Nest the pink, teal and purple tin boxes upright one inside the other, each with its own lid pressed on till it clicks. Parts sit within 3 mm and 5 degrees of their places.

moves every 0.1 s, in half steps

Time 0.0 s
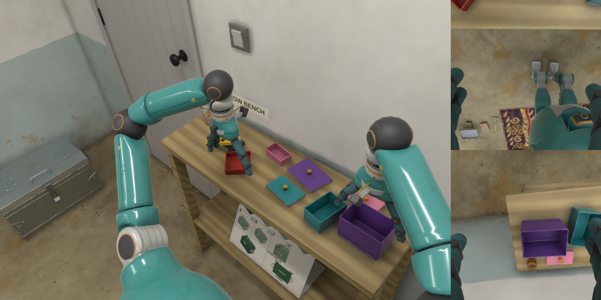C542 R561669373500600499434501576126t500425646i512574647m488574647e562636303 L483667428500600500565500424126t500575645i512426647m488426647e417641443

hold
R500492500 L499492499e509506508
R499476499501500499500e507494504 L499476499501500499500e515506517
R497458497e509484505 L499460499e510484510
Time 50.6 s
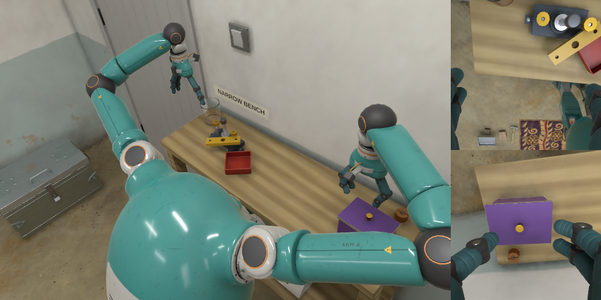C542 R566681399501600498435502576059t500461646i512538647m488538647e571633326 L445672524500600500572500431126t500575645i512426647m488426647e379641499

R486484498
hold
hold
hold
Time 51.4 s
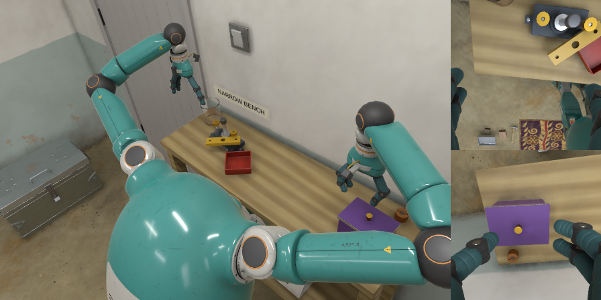C542 R565679399500600497435502576059t500461646i512538647m488538647e570632326 L445672524500600500572500431126t500575645i512426647m488426647e379641499

done
